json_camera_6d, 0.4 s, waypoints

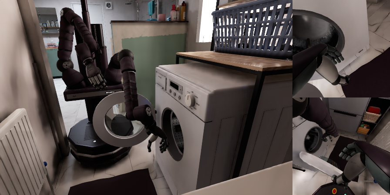R -269 -89 994, 41 71 57, 24 52 -82, 68, tips 15 0 139, 21 83 140, 4 83 140, -13 84 136, -28 87 121. L 56 299 871, -16 93 33, -97 -8 -23, 55, tips 15 -7 140, 21 -77 141, 4 -77 141, -13 -78 136, -28 -80 120. Camera 1051, -2 -93 -36
{"right": {"position": [-0.269, -0.089, 0.994], "rotation": [0.879, -0.474, -0.038, 0.244, 0.518, -0.820], "gripper": 0.068, "thumb": [0.015, 0.000, 0.139], "index": [0.021, 0.083, 0.140], "middle": [0.004, 0.083, 0.140], "ring": [-0.013, 0.084, 0.136], "little": [-0.028, 0.087, 0.121]}, "left": {"position": [0.056, 0.299, 0.871], "rotation": [0.189, 0.358, -0.915, -0.969, -0.085, -0.233], "gripper": 0.055, "thumb": [0.015, -0.007, 0.140], "index": [0.021, -0.077, 0.141], "middle": [0.004, -0.077, 0.141], "ring": [-0.013, -0.078, 0.136], "little": [-0.028, -0.080, 0.120]}}

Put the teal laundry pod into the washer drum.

{"done": true}
